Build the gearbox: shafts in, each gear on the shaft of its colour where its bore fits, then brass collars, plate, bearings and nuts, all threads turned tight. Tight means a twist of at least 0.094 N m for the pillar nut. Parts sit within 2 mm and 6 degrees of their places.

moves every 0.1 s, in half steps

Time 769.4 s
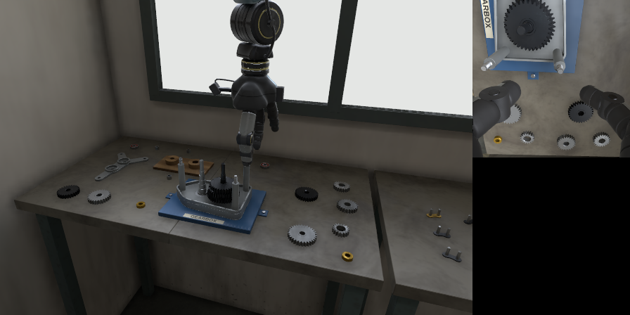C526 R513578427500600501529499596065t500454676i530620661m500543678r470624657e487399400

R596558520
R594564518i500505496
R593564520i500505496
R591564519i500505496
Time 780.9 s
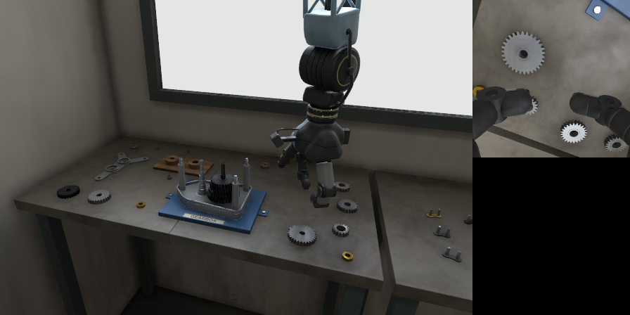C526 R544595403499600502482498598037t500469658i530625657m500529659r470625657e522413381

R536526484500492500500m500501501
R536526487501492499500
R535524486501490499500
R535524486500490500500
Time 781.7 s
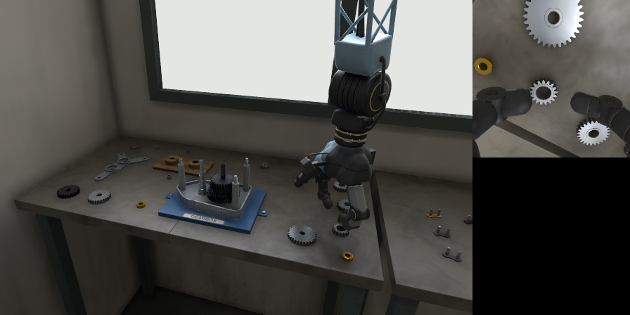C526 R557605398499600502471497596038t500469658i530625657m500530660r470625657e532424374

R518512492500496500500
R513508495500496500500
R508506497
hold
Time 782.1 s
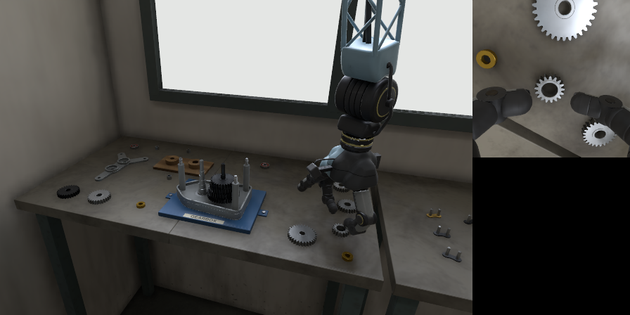C526 R560607397499600502469498595038t500469658i530625657m500530660r470625657e534427372

hold
hold
R503512503
R506526503
R506534503
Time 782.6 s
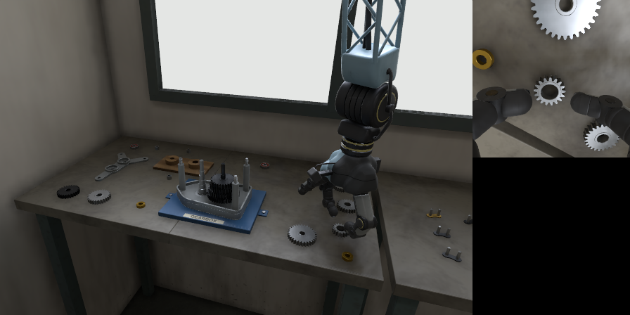C526 R561610398499600502469498595038t500469658i530625657m500530660r470625657e534429372

R504530501
R500526500
R500524500
R500514500
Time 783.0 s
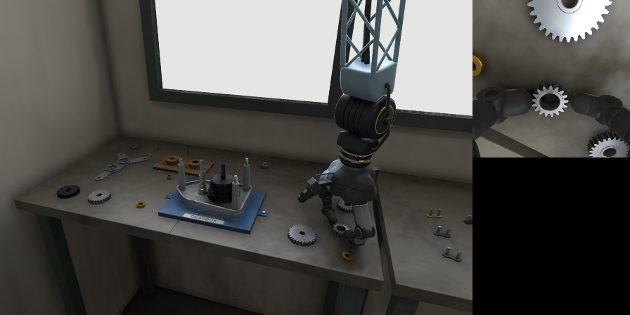C526 R561615398499600502469498595038t500469658i530625657m500530660r470625657e535435373

hold
hold
Rt500502501m500498500
Rt500505500m500495499
hold
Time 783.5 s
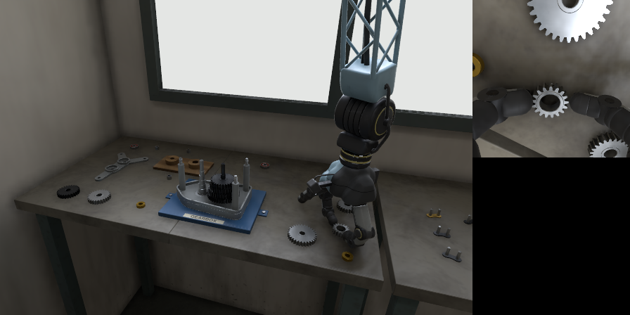C526 R561615398499600502469498595035t500470658i530625657m500528660r470625657e535436373

Rt500504500m500495500
Rt500503500m500495500
Rt500499500m500498500
Rt500501498i500495504m500495497r500497503
Rt500503498i500493506m500492496r500493506
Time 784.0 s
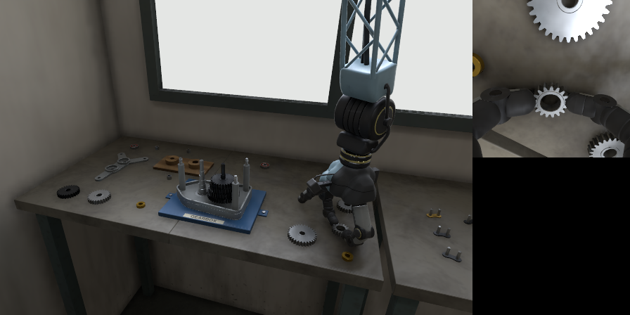C526 R561615398499600502469498595029t500472658i530623658m500524660r470624658e535436373

Rt500504498i500493506m500492496r500493506
R500498500t500506498i500492506m500491497r500492506
R500494500i500492506r500492506
R500490500i500492506r500492506
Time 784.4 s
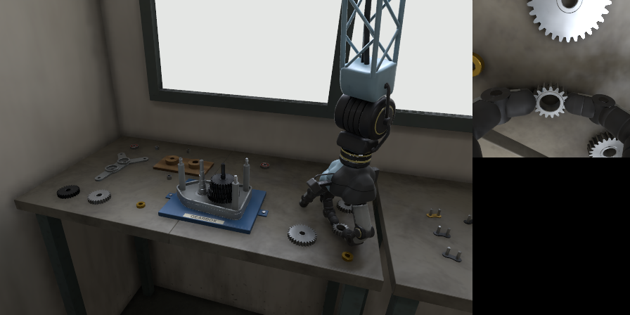C526 R561615398499600502469497595027t500473658i530614666m500523659r470614666e535435373

R501486499t500507498i500492505m500491497r500492505
Ri500492505r500492505
R500494500i500492505r500492505
Ri500492505r500492505
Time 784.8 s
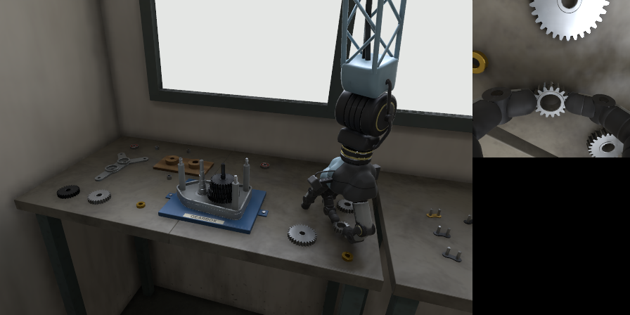C526 R561613398499600502469497595027t500473658i530605672m500524660r470605672e535434372

Ri500492505r500493504
hold
R499494499
R494480500i500498501
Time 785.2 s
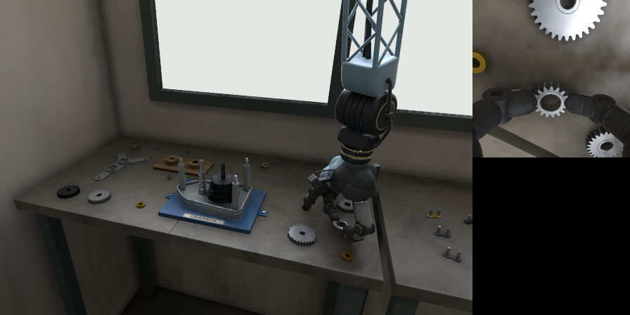C526 R561613398499600503469497595027t500473658i530600675m500524660r470600674e535433372

R485468505499502499500
R471462511499504499500r500498501
R451454518499510499500
R433444526499516501500
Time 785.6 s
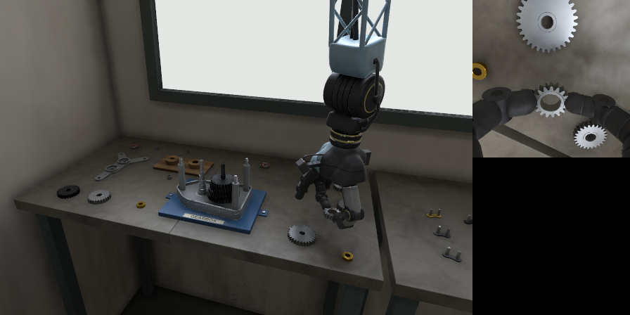C526 R553604400500600502474498596027t500473658i530599675m500524660r470598675e531425375

R419434529499520501500
R412432531500522500500
R411432532500522500500
R411434532499522501500
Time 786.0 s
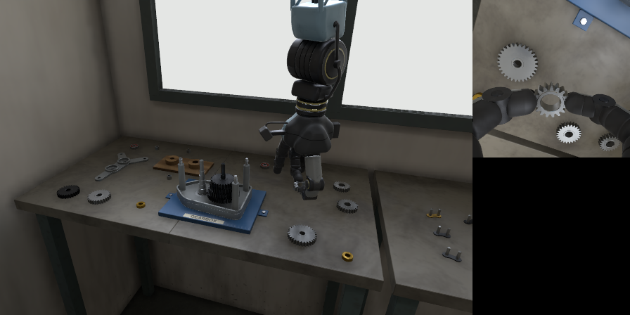C526 R536590407500600503489497599027t500473658i530599675m500524660r470598675e518410383

R408440532499522501500
R401450534499522501500
R397462536499522501500
R394474539500520500500
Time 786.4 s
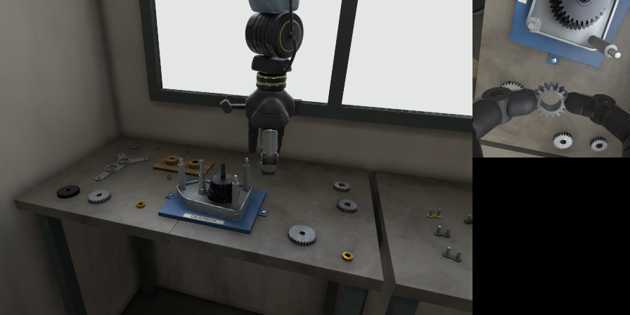C526 R516581414500600502505498600027t500473658i530599675m500524660r470598675e502399391

R393486540500520500500
R391498539500522500500
R393506537499522501500
R393510537499522501500
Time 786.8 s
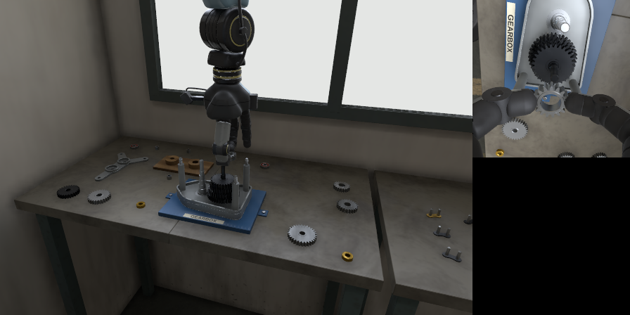C526 R494580422500600502520498598027t500473658i530599675m500524660r470598675e484397400

R405510533500518500500
R425508526500514500500
R454504518500508500500
R480502507
